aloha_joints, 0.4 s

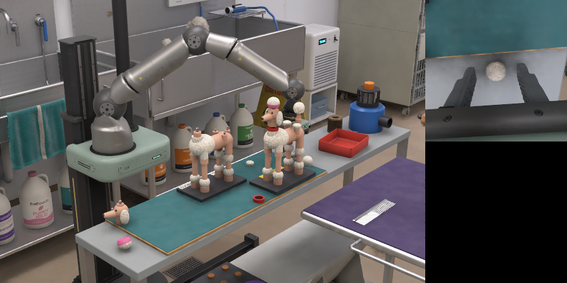R joints -42 48 -8 74 8 59 123, 541 385 22, -1 0 -100, -100 0 1, 52. Torso joints 484. Base. Camera 1759 -1241 867, -65 66 -37, 72 70 -1
[-0.741, 0.836, -0.148, 1.294, 0.134, 1.024, 2.143, 0.47, 0.484, 0.000, 0.000, 0.000]

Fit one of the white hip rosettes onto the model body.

[-0.741, 0.846, -0.147, 1.298, 0.135, 1.010, 2.141, 0.47, 0.484, 0.000, 0.000, 0.000]
